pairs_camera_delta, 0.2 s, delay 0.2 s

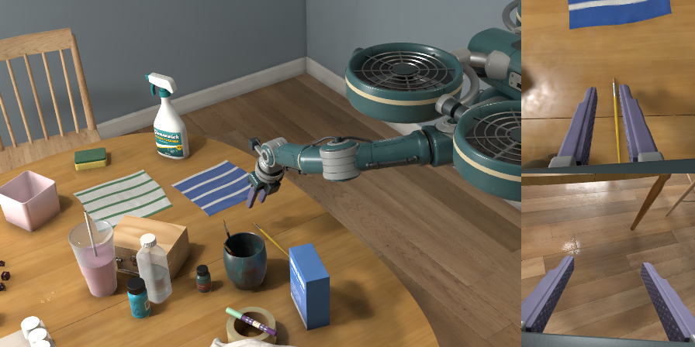R 502 -77 2019, -67 63 39, -18 -65 74, 80. L -12 70 1922, -21 53 82, 82 -35 44, 26. Camera 1255, -5 -82 -57

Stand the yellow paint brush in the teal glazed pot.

R: position x=+0 y=+0 z=+0 rotation rx=-0.1 ry=+0.0 rz=+0.0 | L: position x=+3 y=+30 z=+41 rotation rx=-0.7 ry=+1.5 rz=+0.3
